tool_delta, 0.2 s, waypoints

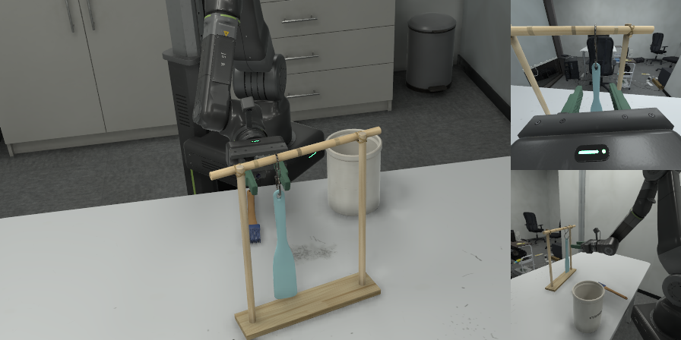R -26 685 1079, 24 12 -96, -96 -8 -25, 50. Camera 1677, -4 52 86, 100 8 0

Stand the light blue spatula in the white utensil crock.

R499500503496499510500
